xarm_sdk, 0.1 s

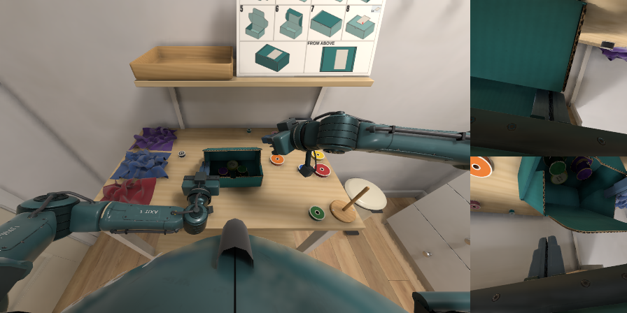R 484 -98 217, 66 46 -60, -59 81 -4, 1. L 486 107 94, 99 2 -12, -2 100 3, 3. Base. Head 0 46. Camera 109 0 526, 70 0 -72, 0 -100 0
right.set_servo_cartesian([484.4, -98.3, 217.4, -176.4, 53.1, -140.9])
right.set_gripper_position(10)
left.set_servo_cartesian([485.5, 107.3, 93.8, 168.1, 83.0, 169.0])
left.set_gripper_position(20)
base.move(0.0, 0.0, 0.0)
head.move(0.0, 45.8)

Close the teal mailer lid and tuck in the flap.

right.set_servo_cartesian([470.5, -52.1, 217.6, -178.0, 51.0, -133.4])
right.set_gripper_position(8)
left.set_servo_cartesian([486.1, 107.7, 93.1, 168.2, 82.7, 169.3])
left.set_gripper_position(34)
base.move(0.1, 0.0, 0.0)
